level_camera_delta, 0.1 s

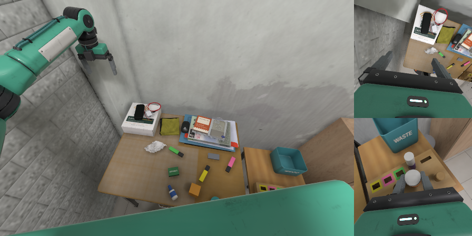R 565 790 135, 35 71 62, 87 0 -49, 42. L -349 385 597, -1 100 0, 100 1 -6, 110. Base. Head -8 50. Camera 859, 0 77 63, 100 0 0

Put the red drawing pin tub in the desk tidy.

R500510500500500500490 L500500500 B500500500
